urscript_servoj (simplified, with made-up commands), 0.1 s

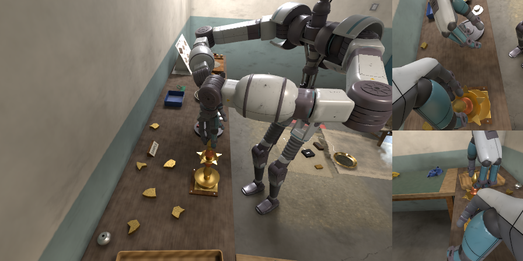R joints 83 45 -91 109 98 -36 18, 546 48 223, -43 41 -81, 69 73 0, 29, tips 21 24 153, 22 92 155, 9 54 93. L joints 95 42 -90 89 97 -76 -49, 698 188 260, 2 38 -92, 7 92 38, 36, tips 22 -30 153, 34 -85 155, 9 -86 154. Torso joints 551. Base. Camera 1062 763 839, -36 -70 -61, -90 43 4
right: servoj([1.4413, 0.7776, -1.5872, 1.9071, 1.7030, -0.6235, 0.3156])
right: rq_move(193)
right: set_thumb([0.021, 0.024, 0.153])
right: set_index([0.022, 0.092, 0.155])
right: set_middle([0.009, 0.054, 0.093])
left: servoj([1.6544, 0.7372, -1.5653, 1.5556, 1.6875, -1.3351, -0.8540])
left: rq_move(179)
left: set_thumb([0.022, -0.030, 0.153])
left: set_index([0.034, -0.085, 0.155])
left: set_middle([0.009, -0.086, 0.154])
set_torso([0.551])
set_base([0.000, 0.000, 0.0000])

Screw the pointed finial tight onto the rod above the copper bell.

right: servoj([1.4435, 0.7775, -1.5864, 1.9076, 1.7024, -0.6245, 0.3169])
right: set_thumb([0.022, 0.023, 0.153])
left: servoj([1.6674, 0.7692, -1.5814, 1.5927, 1.5998, -1.2490, -0.3911])
left: set_thumb([0.022, -0.029, 0.153])
left: set_index([0.034, -0.086, 0.155])
set_torso([0.550])
set_base([0.000, 0.000, 0.0002])
